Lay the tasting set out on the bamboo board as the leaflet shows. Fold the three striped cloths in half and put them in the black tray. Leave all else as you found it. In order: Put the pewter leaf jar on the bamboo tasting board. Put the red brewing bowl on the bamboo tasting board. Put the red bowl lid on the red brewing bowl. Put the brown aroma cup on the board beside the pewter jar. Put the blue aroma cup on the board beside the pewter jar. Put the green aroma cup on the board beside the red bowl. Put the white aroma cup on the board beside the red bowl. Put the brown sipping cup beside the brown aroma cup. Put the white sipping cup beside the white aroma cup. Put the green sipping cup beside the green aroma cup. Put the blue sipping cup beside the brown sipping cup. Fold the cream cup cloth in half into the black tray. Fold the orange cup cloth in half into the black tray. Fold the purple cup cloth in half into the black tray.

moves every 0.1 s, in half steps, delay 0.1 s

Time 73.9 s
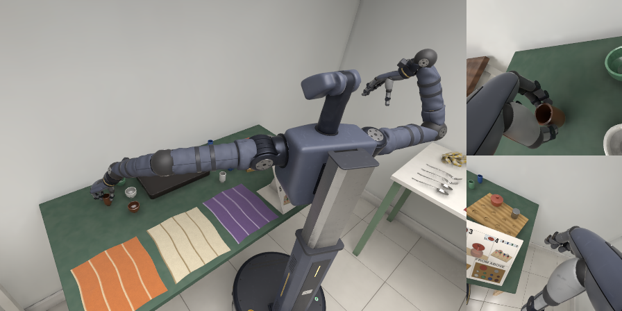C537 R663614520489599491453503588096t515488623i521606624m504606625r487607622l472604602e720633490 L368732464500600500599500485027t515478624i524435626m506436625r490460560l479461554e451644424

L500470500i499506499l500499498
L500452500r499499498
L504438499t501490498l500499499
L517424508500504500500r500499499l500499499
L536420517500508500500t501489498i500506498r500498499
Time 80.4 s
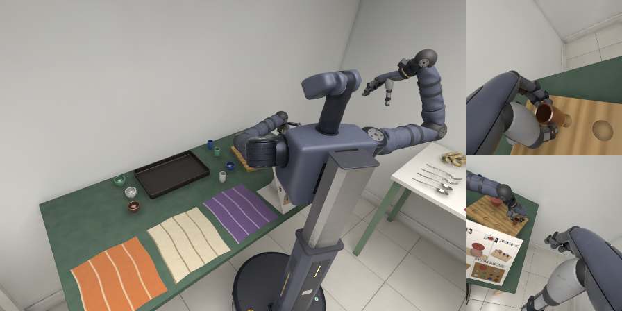C537 R664614520489599491453503588096t515488623i521606624m504606625r487607622l472604602e720633490 L590721589499600500455499411027t515477624i524435626m506435626r490457556l478458551e522676512

L497522499e497500499
hold
hold
hold
hold
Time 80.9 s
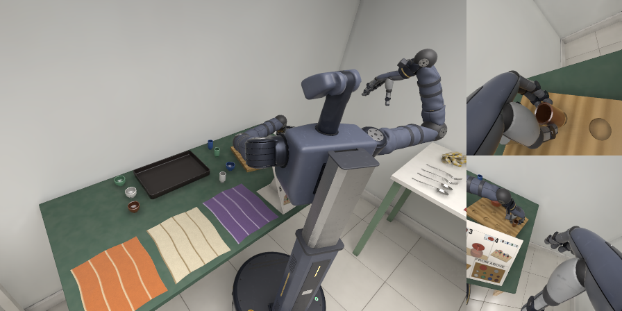C537 R664614520489599491453503588096t515488623i521606624m504606625r487607622l472604602e720633490 L590725589500600500455500411027t515477624i524435626m506435626r490457556l478458551e522677511

hold
hold
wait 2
L499502503499500498500
L499508506498500497500
L501512504
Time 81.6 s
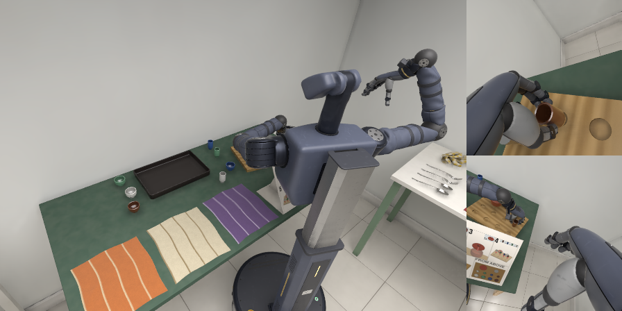C537 R664614520489599491453503588096t515488623i521606624m504606625r487607622l472604602e720633490 L590725589500600500455500410027t515477624i524435626m506435626r490457556l478458551e522677511

L501512502e498496501
L500510500e493490504
L497508499e495492503
Le498496501
hold
